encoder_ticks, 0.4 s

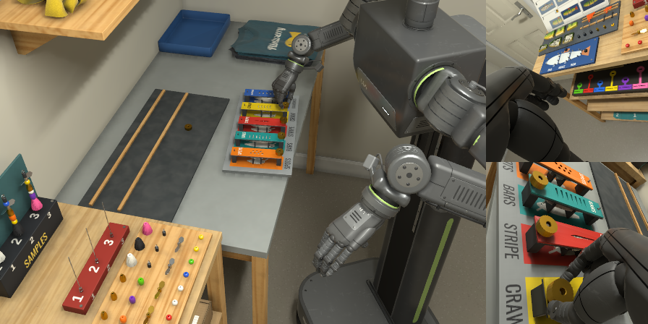R joints -65 37 39 106 98 -46 -72, 176 -465 887, -1 1 -100, 88 47 -1, 10, tips 12 23 104, 13 55 105, 5 36 56, -8 34 50, -18 33 45. L joints 116 104 -101 136 -109 77 -137, 379 389 1194, 0 0 -100, -99 -17 0, 81, tips 13 10 103, 18 -89 104, 3 -90 105, -11 -90 102, -24 -88 86. Torso joints 861. Base. Camera 698 927 1963, -19 -72 -67, -96 27 -2
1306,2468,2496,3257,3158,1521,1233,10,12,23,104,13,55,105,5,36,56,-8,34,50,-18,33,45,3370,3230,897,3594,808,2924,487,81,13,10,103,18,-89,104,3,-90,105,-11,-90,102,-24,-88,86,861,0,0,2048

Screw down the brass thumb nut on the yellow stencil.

1383,2230,2517,3413,2621,1585,1929,0,15,38,100,15,42,101,5,37,53,-8,35,48,-18,34,43,3371,3230,899,3594,810,2925,486,81,13,10,103,18,-89,104,3,-90,105,-11,-90,102,-24,-88,86,860,0,0,2048
